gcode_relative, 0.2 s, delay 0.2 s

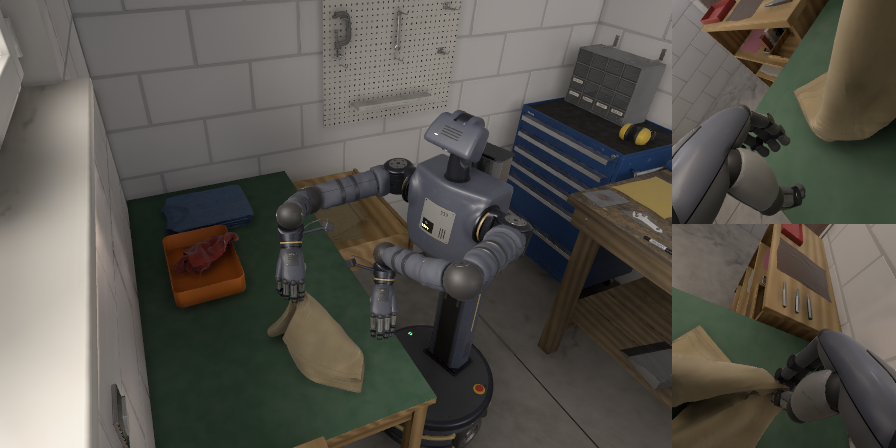R 635 -39 414, 0 0 -100, 58 81 0, 0, tips 14 37 124, 22 51 126, 4 52 127, -12 47 121, -28 49 109. L 439 73 253, 0 0 -100, -70 -71 0, 48, tips 15 -15 124, 21 -78 125, 4 -79 125, -13 -79 122, -28 -81 109. Base. Camera 1172 766 1333, -52 -63 -58, -77 63 1

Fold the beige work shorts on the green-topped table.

T2 G91 G1 X0.0 Y0.0 Z0.0 A0.0 B0.0 C0.0 S47.9
